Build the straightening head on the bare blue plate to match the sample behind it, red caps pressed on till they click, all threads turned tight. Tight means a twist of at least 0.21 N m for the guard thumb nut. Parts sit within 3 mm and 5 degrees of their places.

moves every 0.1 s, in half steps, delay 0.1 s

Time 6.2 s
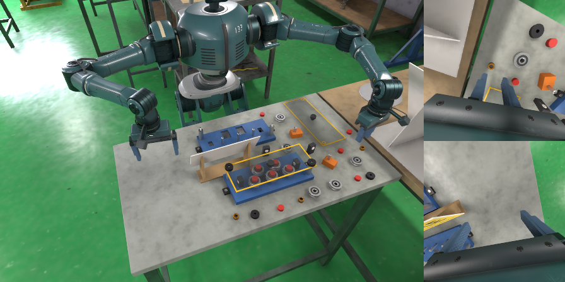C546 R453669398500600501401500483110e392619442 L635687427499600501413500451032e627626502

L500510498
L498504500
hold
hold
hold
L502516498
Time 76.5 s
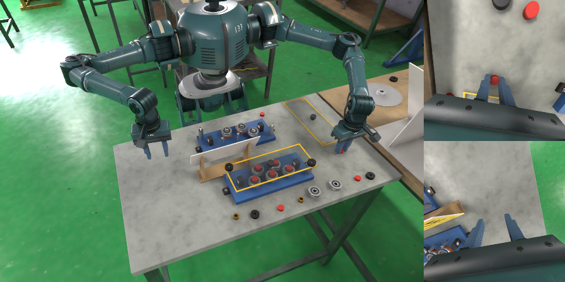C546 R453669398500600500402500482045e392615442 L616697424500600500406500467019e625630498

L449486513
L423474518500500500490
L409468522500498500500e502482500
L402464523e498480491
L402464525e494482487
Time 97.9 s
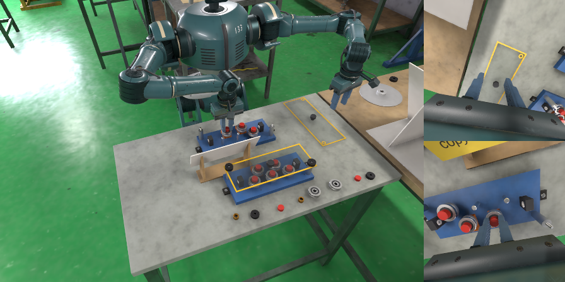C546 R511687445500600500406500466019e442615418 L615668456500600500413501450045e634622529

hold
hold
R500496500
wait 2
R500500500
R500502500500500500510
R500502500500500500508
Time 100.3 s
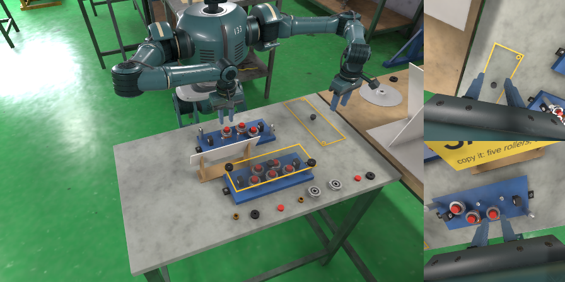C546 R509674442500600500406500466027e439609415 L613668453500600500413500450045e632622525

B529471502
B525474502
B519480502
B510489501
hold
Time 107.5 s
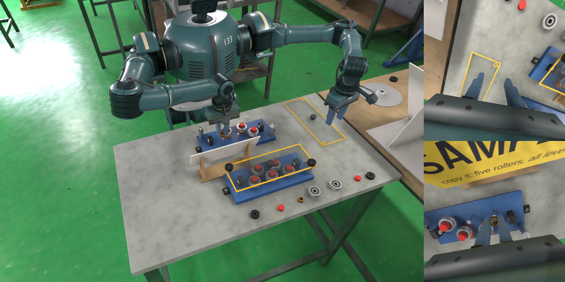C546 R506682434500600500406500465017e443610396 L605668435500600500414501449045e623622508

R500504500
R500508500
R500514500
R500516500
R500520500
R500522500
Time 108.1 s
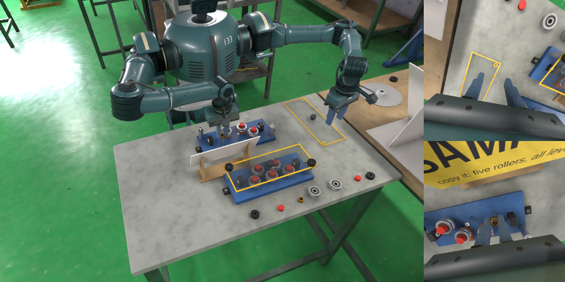C546 R506685434500600500406500465017e443611396 L605668435500600500414501449045e623622508

R500528500
R500534500
R500534500
R500528500
R500518500
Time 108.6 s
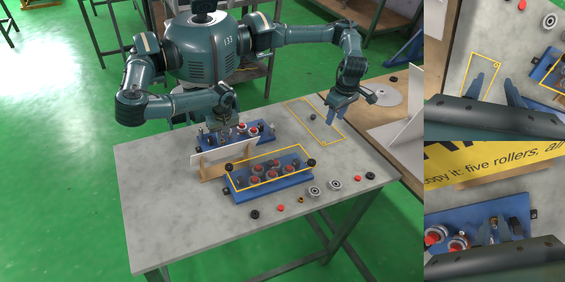C546 R506692434500600500406500465017e445616395 L605668435500600500414501449045e623622508

R500510500
R500506500
hold
hold
R500506500502500500510 L486504477500502500500
R500502500502500500508 L473506452500504500487
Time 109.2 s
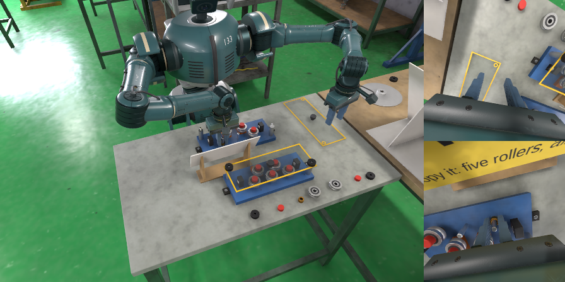C546 R506694434500600499406500465017e445617395 L605668435500600500414501449045e623622508

R500478498 L457508426500506500500
R498446498500500500520 L451510415500508500500
R493420495 L446510410500508500500
R482408486500502500500 L445510408500508500500
R465414469500504500500 L445510408498508500500
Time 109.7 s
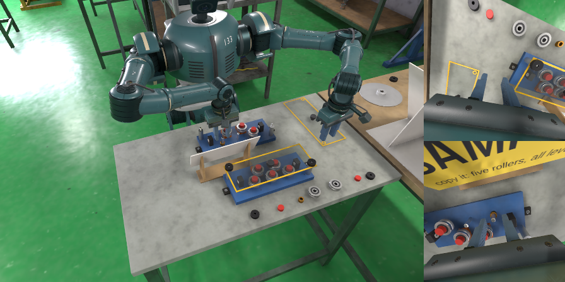C546 R505682433500600500406500466038e442612396 L593671415500600501411501455032e619622488

R446432451500504500500e410466511 L445512408498508500500
R433456438500504500500e397480517 L445512408498508500500
R424476430500506500500 L445512408498508500500
R422490430500506500500 L447512408500508500500
R422494428500506500500 L447514408500508500500
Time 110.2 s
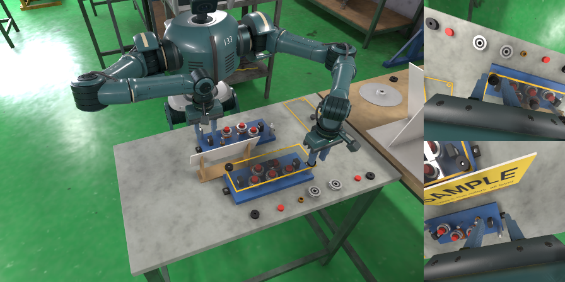C546 R490669418501600500405501470045e420606399 L578674391500600501408500461032e606623464

R423494426500506502500 L448526412498508500500
R421494425500506502500 L454540422498508498500
R422494428500506500500e427514541 L471562448
R422494428500506500500e435512540 L488572475
R423494426498506502500e444514538 L501558494
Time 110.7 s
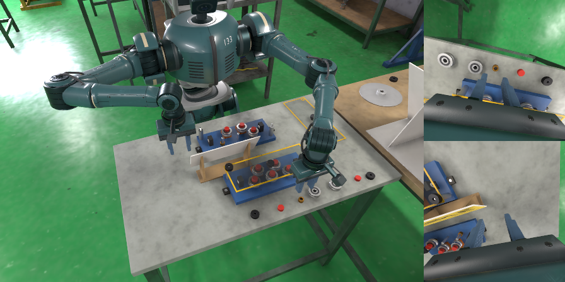C546 R469668400501600501403501475045e396611408 L567684373501600501406501466032e586626446

R422494428498506502500e452514536 L502530498
R422496428500506500500e459514533 L502510500
R424496428500506500500e468510528 L502504500
R431504436500506500500
R443510446498506502500
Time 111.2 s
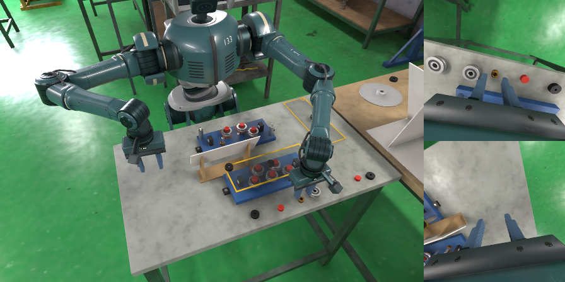C546 R449667381500600501402500480045e384614418 L567690373501600501406501466032e585630446

R467514469
R490514490
R500510500
hold
R500502500
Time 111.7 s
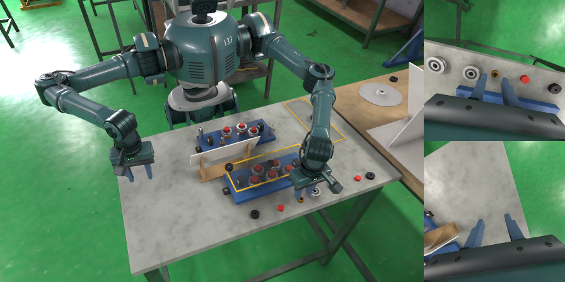C546 R443669376500600500402500482045e382616420 L567690373501600500406501466032e585631446

hold
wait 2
L498514498
L499528496
L498536498500500502500
L500530500500500502479
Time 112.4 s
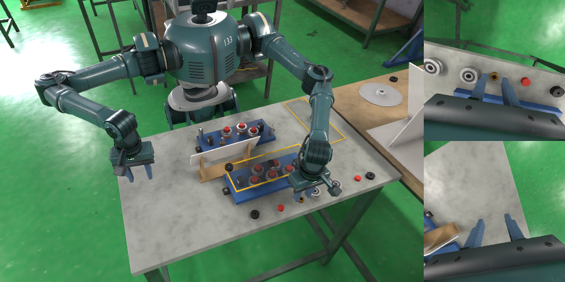C546 R443670376500600500402500482045e382616420 L567694372501600501406501466032e584632445

L500518500
L500508500
hold
L500502500
hold
L500502500500500500493
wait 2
L500476500
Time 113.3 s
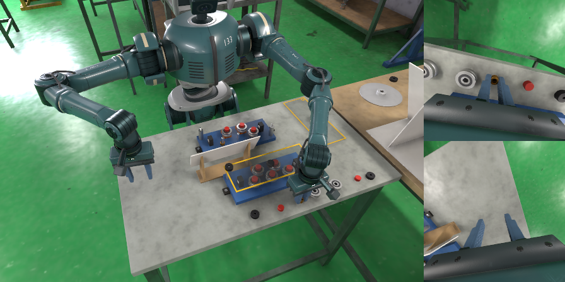C546 R443670376500600500402500482045e382616420 L567697372500600500406500466016e584634445

L500446500500500500504
L500414500
L495400505
L486396518
L475406534e525450517
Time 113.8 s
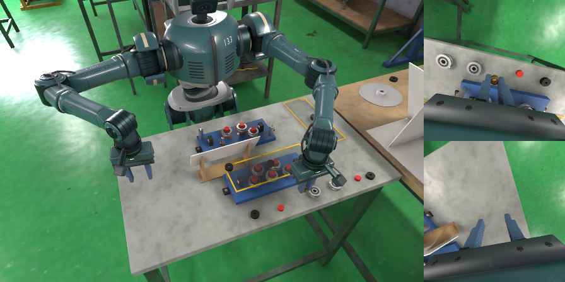C546 R443670376500600500402500482045e382616420 L566679373500600500406500466016e586627446

L463424554e534456525
L450442570
L444464581
L441474584
L438480586
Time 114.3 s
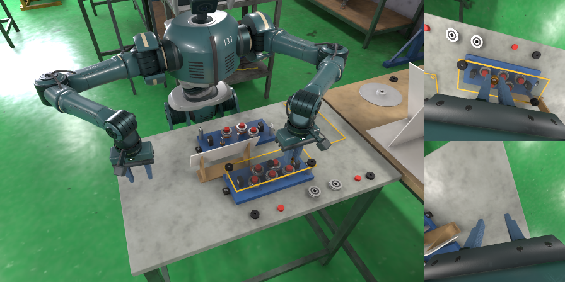C546 R443670376500600500402500482045e382616419 L554663392501600500406500466016e596617454

L437480585
L436482587
L436480587
L438480586
L437482585
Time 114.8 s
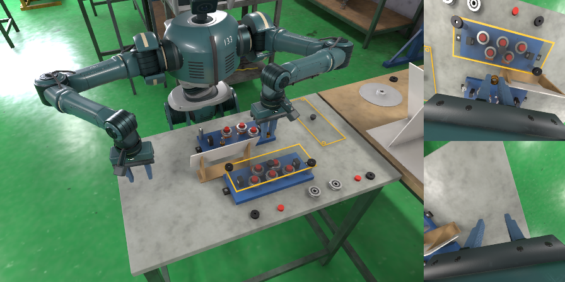C546 R443670376500600500402500482045e382616419 L538658414501600500406501466016e599614457

L436482587e493480497
L436486587e487478491
L439506582500500502500e480488486
L445532573
L461568552
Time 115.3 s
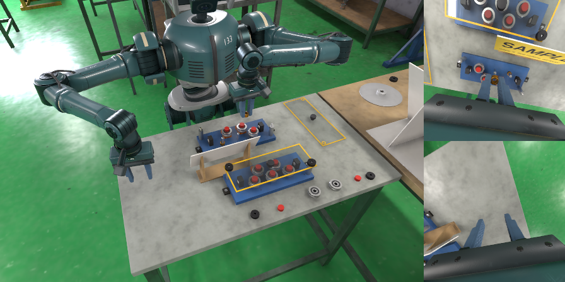C546 R443670376500600500402500482045e382616419 L523658436501600499406500466016e596611454

L481590527
L492598511
L497586504
L500556502
L500528500
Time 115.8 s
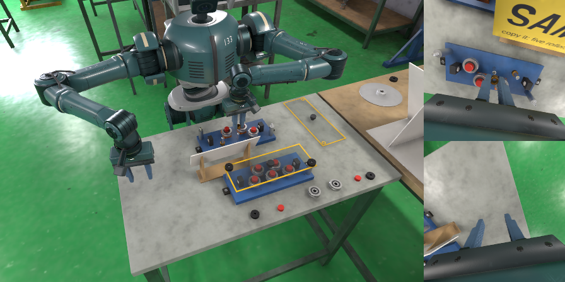C546 R443670376500600500402500482045e382616419 L520679440500600500406500466016e595623452

L500510498
hold
L500502500
hold
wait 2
L502504500
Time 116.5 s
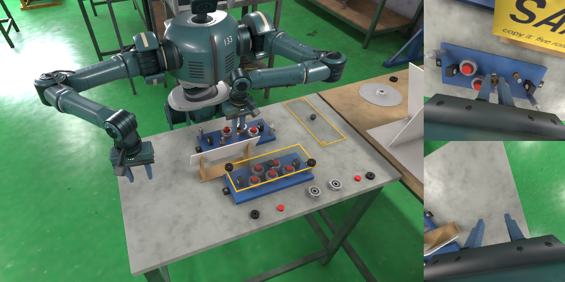C546 R443670376500600500402500482045e382616420 L520681440500600500406500466016e595623452

L502510500
L502514500
L500516500
L500518500
L500522500
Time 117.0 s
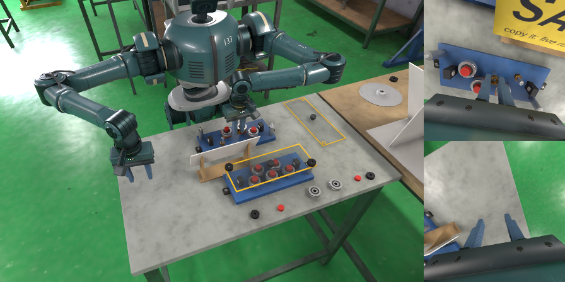C546 R443670376500600500402500482045e382616420 L520684440500600500406500466016e595625452

L500528500
L500534500
L500534500
L500528500e498508500
L500518502
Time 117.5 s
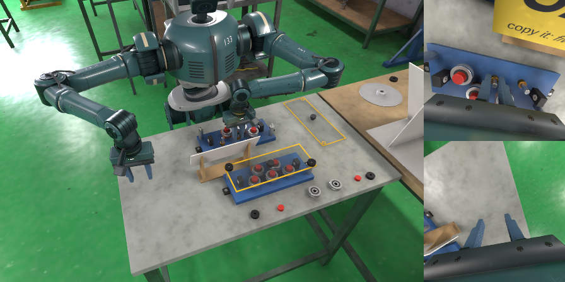C546 R443670376500600500402500482045e382616420 L520691439500600500406500466016e595629452

L500510500
L500506500
hold
hold
L500504500500500500510
L500504500500500500509
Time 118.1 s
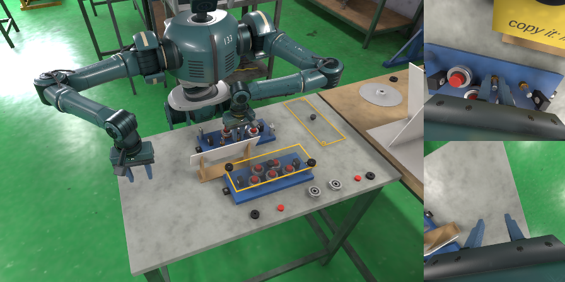C546 R443670376500600500402500482045e382616419 L520693439500600500406500466016e594630452

hold
hold
L500484500
L500460500
L500430500500500500529
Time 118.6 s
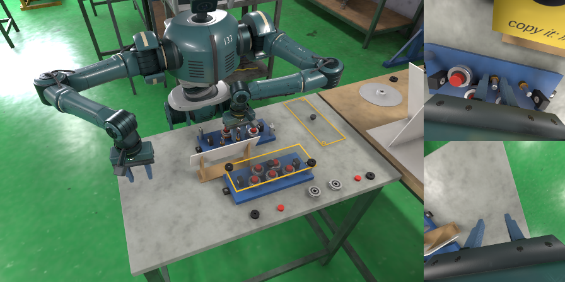C546 R443670376500600500402500482045e382616420 L520691439500600500406500466025e594629452

L500408500
L502396498
L505392495
L521402486
L545418470
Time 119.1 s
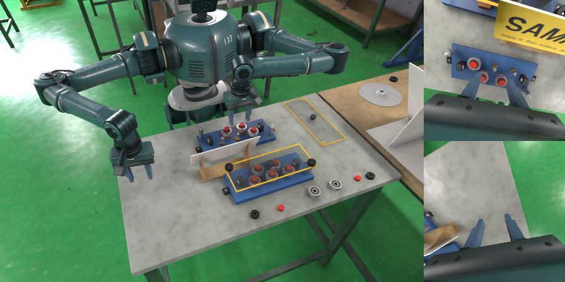C546 R443670376500600500402500482045e382616420 L521667439500600500406500466054e595617453

L566448456
L580480446
L589506442
L591516440
L591520440500500498500
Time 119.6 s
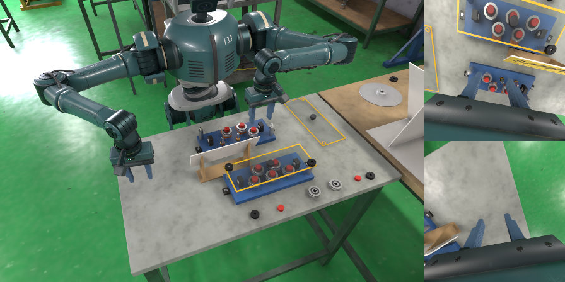C546 R443670376500600500402500482045e382616420 L540659426500600500406500466054e604614462

L589520440
L589520442
L589520442e511504516
L589520440
L589520440
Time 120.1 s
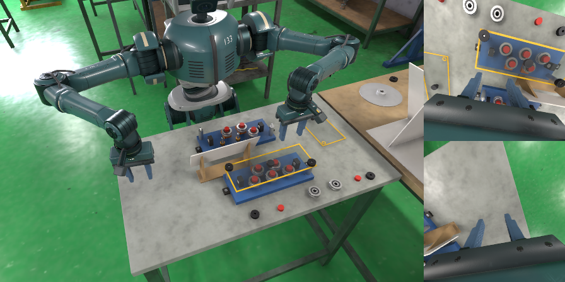C546 R443670376500600500402500482045e382616420 L563664411500600500406500467054e610618469

L589520440
L587520440
L585520441
L587524440
L580536444
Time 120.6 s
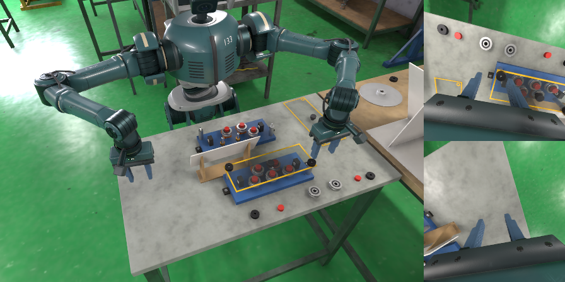C546 R443670376500600500402500482045e382616420 L586669395500600500406500466054e609621467

L571556451
L550574465
L524582482
L505572495
L496544499
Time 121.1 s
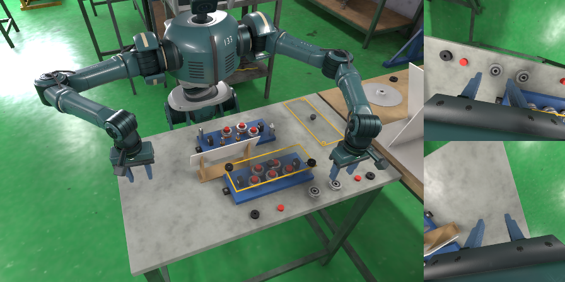C546 R443670376500600500402500482045e382616420 L599685386500600500406500466054e604627461

L498518500500500500500
L498506500
hold
hold
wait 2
L498518498
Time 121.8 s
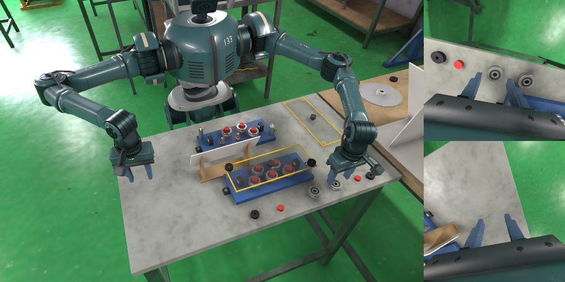C546 R443670376500600500402500482045e382616419 L599689386500600500406500466054e604630461

L499534496
L498542498
L500534498500500500479
L500522500
L500510500
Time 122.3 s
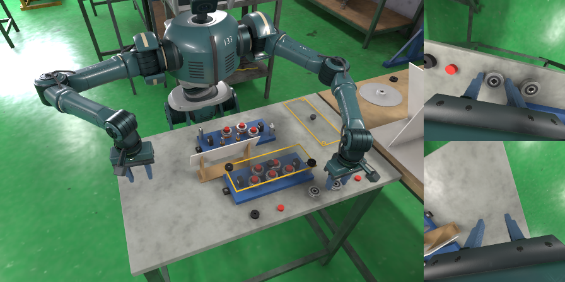C546 R443670376500600500402500482045e382616419 L599697385500600500406500466043e603633460

hold
hold
L500476500500500498492
L498446502
L491414504
L477402514
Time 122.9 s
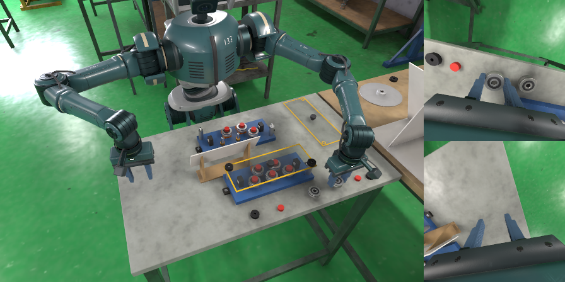C546 R443670376500600500402500482045e382616419 L598690386501600500406501467038e603631461

L456412528500500502500
L437432543
L422460554
L413478559
L409492562e513492519
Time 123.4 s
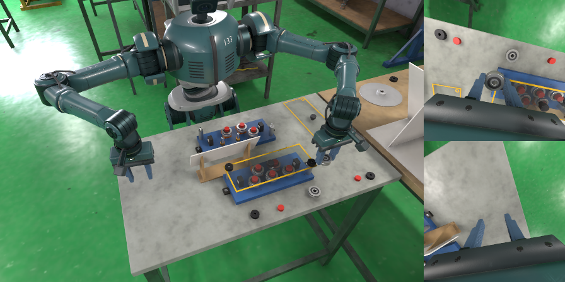C546 R443670376500600500402500482045e382616419 L584673396500600500406500467038e608623466

L407496561
L406496563
L406496563
L409496562
L407496561
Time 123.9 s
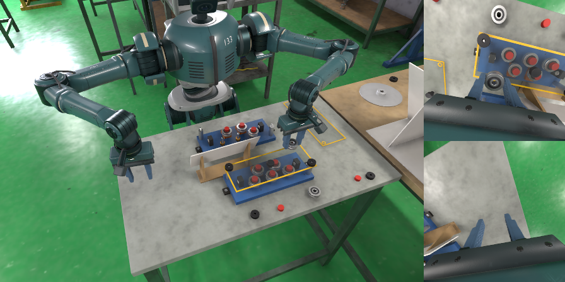C546 R443670376500600500402500482045e382616420 L558671413501600500406501467038e610622468

L407496561
L407494561500500500500
L409494560
L409496562e463488458
L409502562e460488455
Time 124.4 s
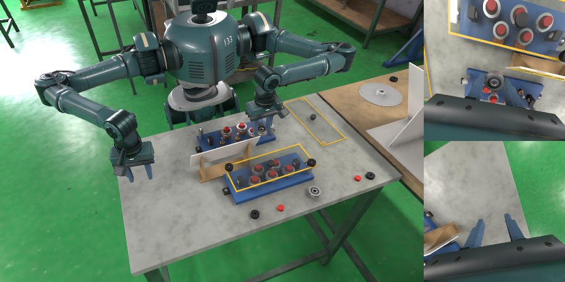C546 R443669376500600500402500482045e382616419 L535670430501600500406501466038e603621460

L413510559
L434534544
L461554525
L484548511500500502500
L497526504
